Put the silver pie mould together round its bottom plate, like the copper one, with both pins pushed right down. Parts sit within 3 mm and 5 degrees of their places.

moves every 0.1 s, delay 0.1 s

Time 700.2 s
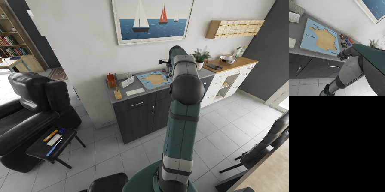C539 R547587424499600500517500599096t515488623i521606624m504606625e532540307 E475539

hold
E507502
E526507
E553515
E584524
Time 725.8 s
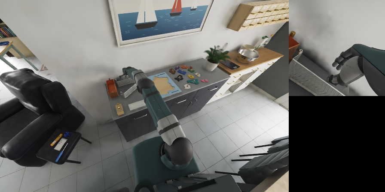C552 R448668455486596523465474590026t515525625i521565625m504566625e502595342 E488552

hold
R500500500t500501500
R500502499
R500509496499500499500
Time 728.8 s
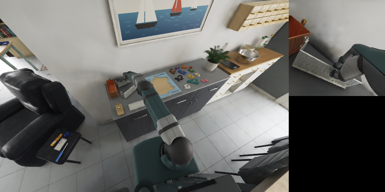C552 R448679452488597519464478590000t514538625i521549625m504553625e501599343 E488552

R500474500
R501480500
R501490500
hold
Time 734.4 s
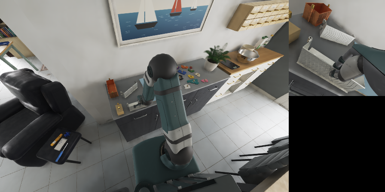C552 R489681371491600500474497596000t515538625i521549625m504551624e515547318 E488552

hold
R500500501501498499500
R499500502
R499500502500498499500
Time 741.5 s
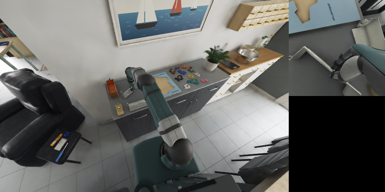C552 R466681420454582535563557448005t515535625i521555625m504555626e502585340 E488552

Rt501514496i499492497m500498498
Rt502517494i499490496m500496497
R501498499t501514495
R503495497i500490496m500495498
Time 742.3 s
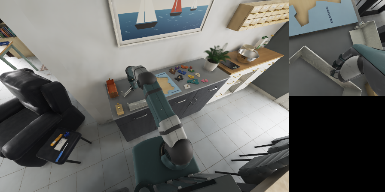C552 R467677418454582535563558448000t515539624i522552625m504553625e503580339 E488552

R501480499500501500500
R500490499
R500497500
hold
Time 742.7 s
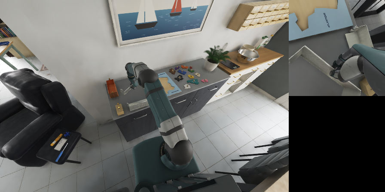C552 R468669418454582535563558448000t515539624i522552625m504553625e504575337 E488552

hold
R501499499502493501500
R502498498503486502500
R504497498504480502500
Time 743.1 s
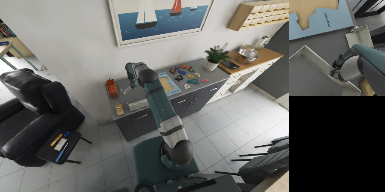C552 R468669418453581534565558451000t516539624i522552625m504553625e505575336 E488552

R504497498505476502500
R505497497506474502500
R505498497506473501500
R505499497506472500500
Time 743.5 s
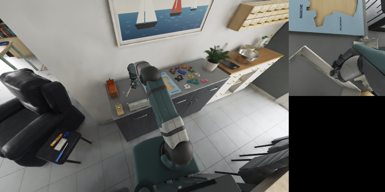C552 R469668416441578521575563480000t516539624i522552625m504553625e507569335 E488552

R504499498507471500500
R504499498507472499500
R504499498507472498500
R504499498507472497500
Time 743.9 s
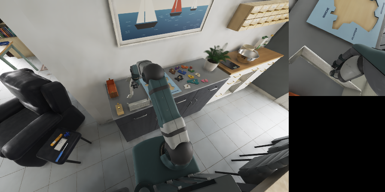C552 R471668415436577502576562519000t516539624i522552625m504553625e510565333 E488552

R503499498507471497500
R503498498508471496500
R503498498508472496500
R502499497508472495500
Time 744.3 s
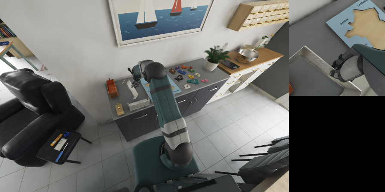C552 R472668413444581484562554556000t516539624i522552625m504553625e512563332 E488552

R502499497508471495500
R502499495509471494500
R503499492509472493500
R505501487509472493500
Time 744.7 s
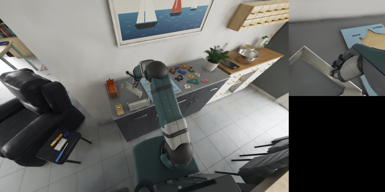C552 R474668411460588474535541584000t516539624i522552625m504553625e513561331 E488552

R507502483509472492500
R507503479509472492500
R507503478508473491500
R507503480507477492500
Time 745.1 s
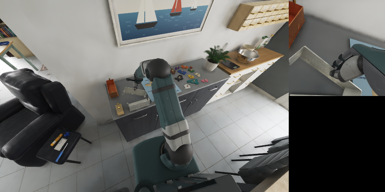C552 R478670405483595474500526597000t516539624i522551625m504553625e513556327 E488552

R506505483506481494500
R503508488504487495500
R502511493502492497500
R501508497501496499500
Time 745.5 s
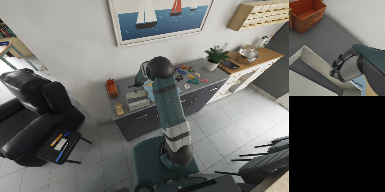C552 R481672398500598481474518595000t515539624i522551625m504553625e514552324 E488552

hold
hold
hold
R500504498503501502500t500512496i498491496m501495497
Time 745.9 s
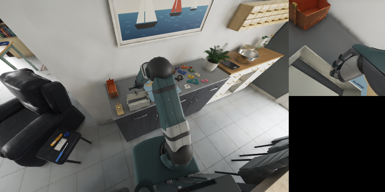C552 R481675397502598482471518594000t516539624i522551625m504553625e514553324 E488552

R500508495505501503500
R500508496
R500506498
R498506499m500496499
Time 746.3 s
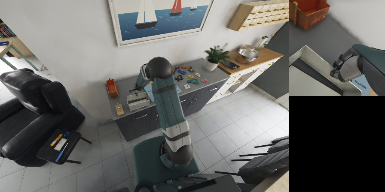C552 R481677396499599487472513595000t515539624i520551625m505552624e513553325 E488552

R496505498500499500500
R495504498
R496503498
R498502499
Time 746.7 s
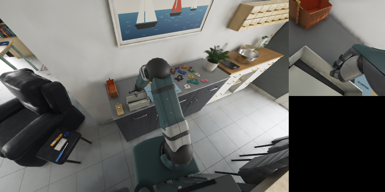C552 R480680395499599487471513595000t515539624i520551625m505552625e512555326 E488552

R499502500
hold
R500500499500500500500
hold
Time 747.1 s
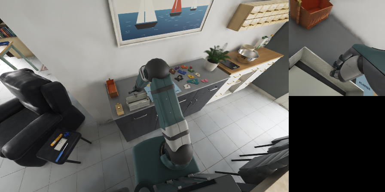C552 R479681395499599486471513595000t515539624i520551624m505552625e512555326 E488552

hold
R501500498501498499500
R502500495501496498500
R503500492
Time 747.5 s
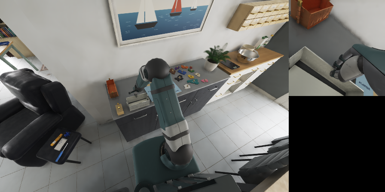C552 R480681395500599487470512594000t515539624i520551624m505552625e512555326 E488552

R503500491
R503500492
R502501493
R501500495
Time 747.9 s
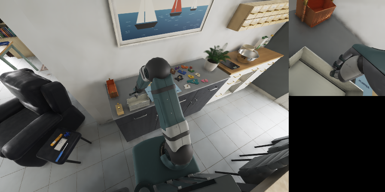C552 R481681391501599488468512594000t515539624i520551624m505552625e512554324 E488552

R501500497
hold
hold
hold
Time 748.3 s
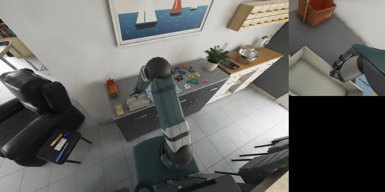C552 R481681390501599488468512594000t515539624i520551624m505552625e512553324 E488552

R500501500t501506498i500496499m500498499
Rt500499500i500499500m500499500
Rt500498500i500502500m500502500
Rt500496500i500505500m500505500
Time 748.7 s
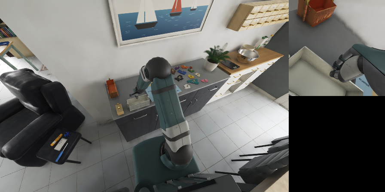C552 R481681390501599488468512594000t515538624i520551625m505552625e512553324 E488552

Rt500494500i500510500m500510500
Rt500493500i500509500
Rt500497500
hold
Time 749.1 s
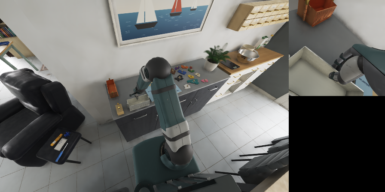C552 R481681390501599487468512594013t515532624i520559625m505560625e512553324 E488552

hold
Ri501501500
Ri501501500
Ri501501500
Ri500500501
R498494499t500495501i500505501m500505501
R495483497500499500500t500495500
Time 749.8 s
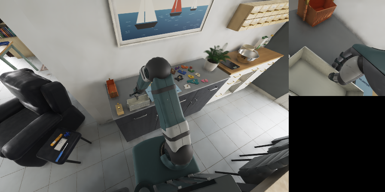C552 R481681390501599487468512594016t515531624i521562625m505562625e512553324 E488552

R486477491501496500500
R472478483501492500500
R460483478502489500500
R453487474503488501500
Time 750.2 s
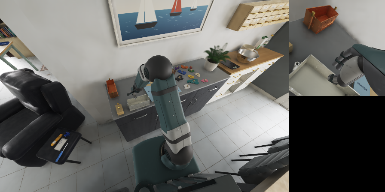C552 R475673386502599489462511592025t514527624i521567626m505567626e511548318 E488552

R452489473504487502500
R453489472506486502500
R458492472506487503500
R464496475504490502500
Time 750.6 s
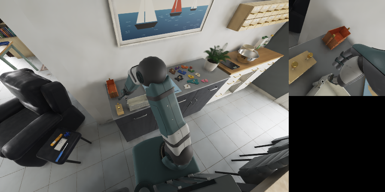C552 R455668375502600496444504583026t515527624i521567626m505567626e505545310 E488552

R471498479502492501500
R477500484501494501500
R485500489500497501500
hold
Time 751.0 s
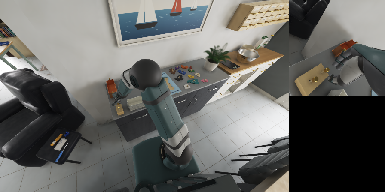C552 R442666367500600501434500575026t515527624i521567626m505567626e500545306 E488552

R498500498
hold
hold
hold
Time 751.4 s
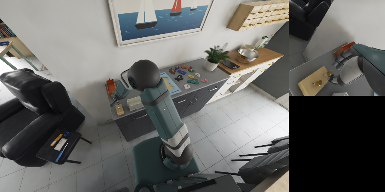C552 R441666365500600500433500574026t515527624i521567626m505567626e500545306 E488552

R499505502
R499510503
R499513503
R500513501
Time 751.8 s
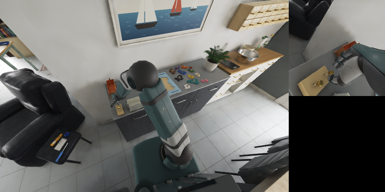C552 R440669366500600500433500575026t515527624i521567626m505567626e498546307 E488552

R501510500
R501507500
R500504500
hold
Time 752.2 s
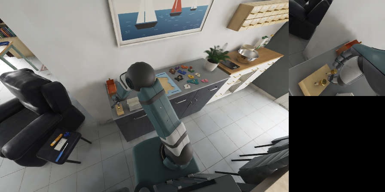C552 R440673366500600500433500575026t515527624i521567626m505567626e497549309 E488552

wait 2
Rt501505501i500494500m500494500
hold
Rt501505500i500494499m500494499
Rt500506500i500494500m500494500
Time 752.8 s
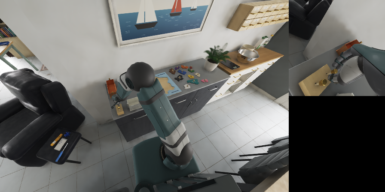C552 R440674366500600500433500575019t515529625i521563626m505563626e496549309 E488552

Rt500506500i500495500m500494500
Rt500505500i500495500
Ri500494500
Rt500500499i500494500m500499499
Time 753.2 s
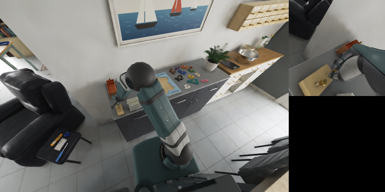C552 R440674366500600500433500575008t515535625i521557626m505557626e496549310 E488552

Ri500494500
Rt500507498i499498498m500497498
Rt500510498i499498498m500496499
Rt501509498i499500498
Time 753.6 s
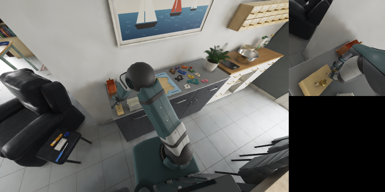C552 R440674366500600500433500575006t515534625i521552626m505557626e496549309 E488552

R500498500i500499499
R500495500t500506498
R500490500i500497499
R501484500
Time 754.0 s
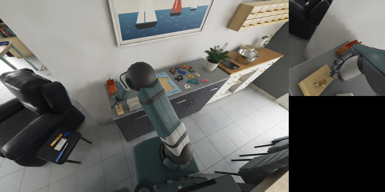C552 R440673366500600500433500575004t516537624i521554625m504557626e497549309 E488552

R501479500
R500475500
R508474503500501500500
R524475508500504499500
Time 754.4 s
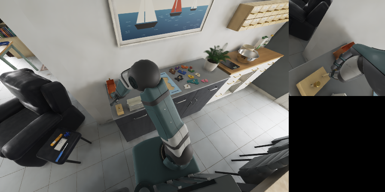C552 R440664366500600500433500575004t516537624i521554625m504557626e500544305 E488552

R539476513499508500500
R549475517500511500500
R555479519500512500500m500495497
R558487521500513499500t499507498i500497499
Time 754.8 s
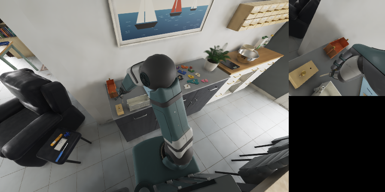C552 R455653371500600500442500581004t516537624i521554625m504557626e511537300 E488552

R561495523500514499500i500496499m500494497
R562501523500514499500m500495498
R562504522500514499500
R561506521500514499500i499498499
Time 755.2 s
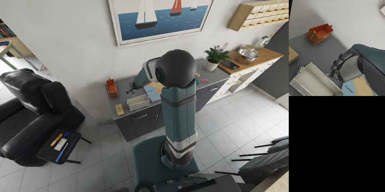C552 R480650380500600500459500591003t516537624i522553625m504557626e521534299 E488552

R555506519500513500500
R548506515500511500500
R538506511500508499500
R527507508501505499500
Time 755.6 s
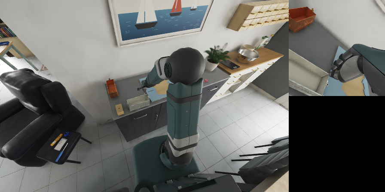C552 R502652387499600500477500597003t515537624i521553625m503557626e527535302 E488552

R517506505501503499500
hold
Rt499506498
Rt498504499i500499500
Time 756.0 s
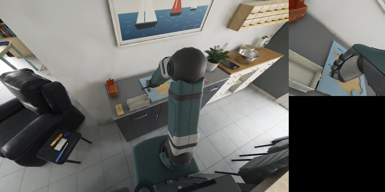C552 R510655389500600500482500598003t515537624i521553625m503557626e529535305 E488552

hold
R501501501
R503502501500501500500t499505499
R503502500
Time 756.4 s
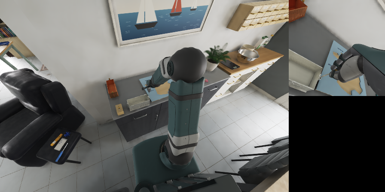C552 R510655390500600500482500598004t515536625i521553625m503557626e529536305 E488552

R502502500
R501502500t499506498
R500503500
R500503500
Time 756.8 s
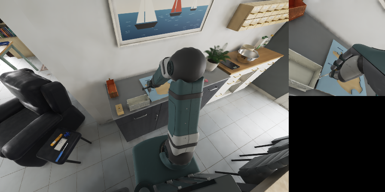C552 R511656390500600500483500599004t515537625i521553625m503557626e529536306 E488552

Rt499506498
Rt499507498i500498499
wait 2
R499500499
R499497499
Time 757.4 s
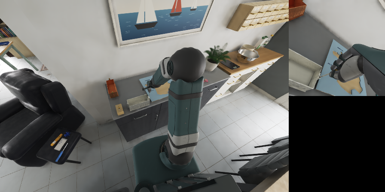C552 R511656390500600500483500599003t515537624i521553625m503557626e529536306 E488552

R500497500
Rm501494497
hold
hold
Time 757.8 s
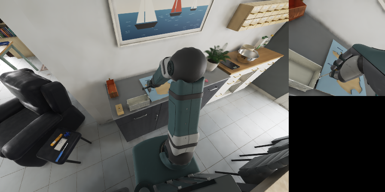C552 R511655390500600500483500599003t515537624i521553625m504557626e529536305 E488552

hold
R499500499
R500501499
R500502500
R500503500
